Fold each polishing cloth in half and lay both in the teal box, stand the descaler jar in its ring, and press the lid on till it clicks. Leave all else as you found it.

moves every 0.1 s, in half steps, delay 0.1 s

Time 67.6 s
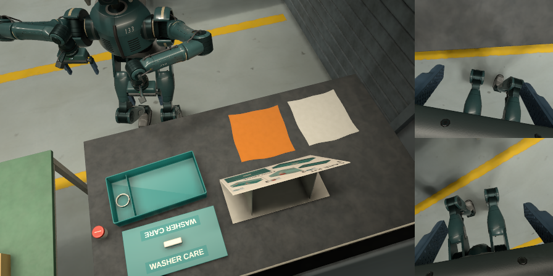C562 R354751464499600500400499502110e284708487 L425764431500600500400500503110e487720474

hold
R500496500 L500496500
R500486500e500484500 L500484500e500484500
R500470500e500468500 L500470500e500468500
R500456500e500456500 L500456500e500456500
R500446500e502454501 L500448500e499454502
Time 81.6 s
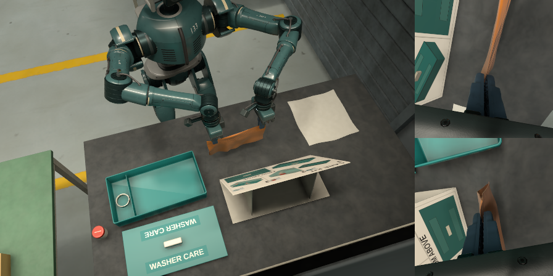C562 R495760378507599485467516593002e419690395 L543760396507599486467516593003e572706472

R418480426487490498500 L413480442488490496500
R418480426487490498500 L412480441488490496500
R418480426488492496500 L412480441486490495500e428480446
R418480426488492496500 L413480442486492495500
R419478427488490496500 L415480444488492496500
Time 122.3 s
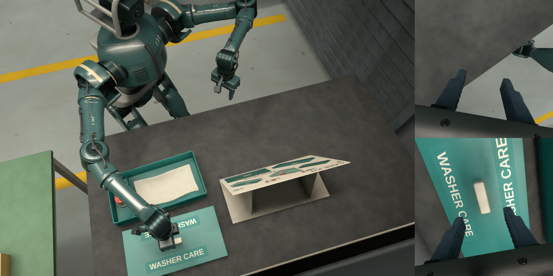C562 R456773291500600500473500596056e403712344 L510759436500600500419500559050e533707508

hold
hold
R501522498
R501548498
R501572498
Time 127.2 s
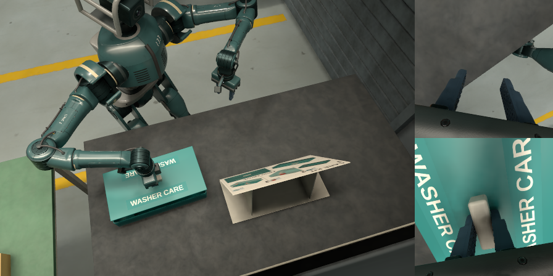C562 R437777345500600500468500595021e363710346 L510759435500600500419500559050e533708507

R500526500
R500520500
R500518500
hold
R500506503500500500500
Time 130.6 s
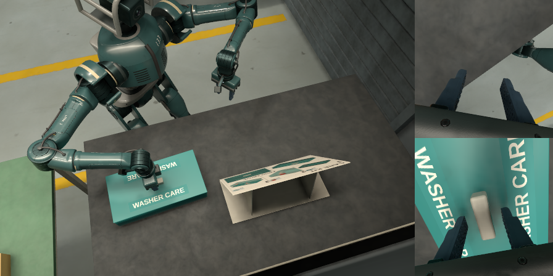C562 R436777345500600500468500595049e362711346 L510759436500600500419500559050e533708507

R478412516499500502505e477482511
R472416522
R474420523
R477436518
R485456511
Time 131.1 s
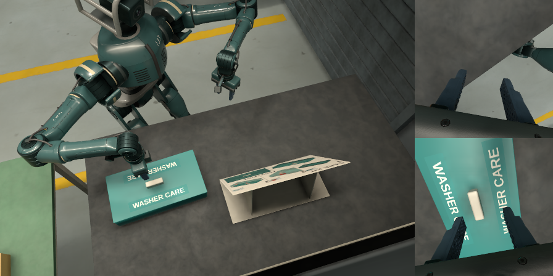C562 R431755350500600500468500595054e356708348 L510759436500600500419500559050e533708507

R494478505
hold
R500500500
hold
hold
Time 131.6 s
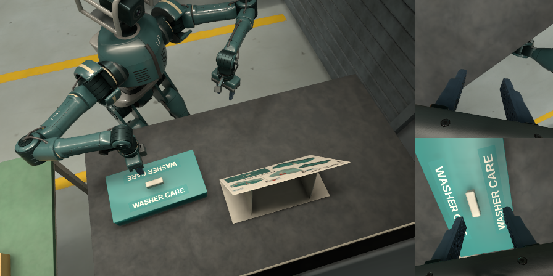C562 R429749351500600500468500595054e355707349 L510759436500600500419500559050e533708507

hold
hold
hold
hold
hold
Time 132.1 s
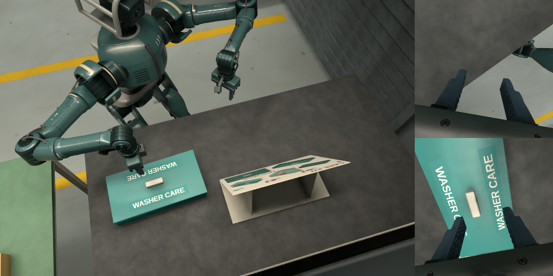C562 R429749351500600500468500595054e355707349 L510759436500600500419500559050e533708507

done
